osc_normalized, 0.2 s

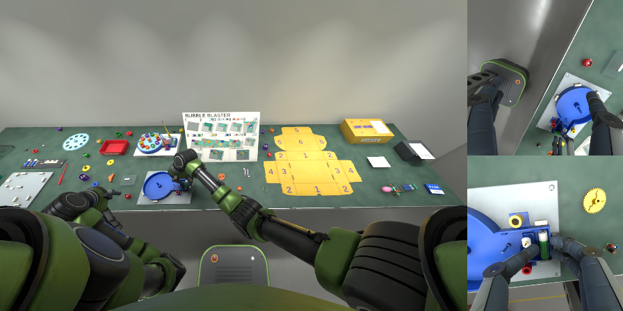R 472 259 798, -1 -5 -100, 1 -100 5, 17, tips 0 -18 145, 12 16 147, -12 16 147. L 298 481 913, 1 0 -100, 94 34 1, 126, tips 0 75 145, 12 -74 147, -12 -74 147. Base. Head 0 54. Camera 105 2 1565, 58 0 -81, 0 -100 0

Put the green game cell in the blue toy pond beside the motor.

[0.000, -0.051, 0.040, -0.015, -0.013, -0.001, 0.63, 0.000, -0.008, 0.001, 0.000, 0.000, 0.000, 0.000, 0.000, 0.000, 0.000, 0.000, 0.000, 0.000, 0.000, 0.000, -1.00, 0.000, 0.000, 0.000, 0.000, 0.000, 0.000, 0.000, 0.000, 0.000, 0.000, 0.000, 0.000, 0.000, 0.000]
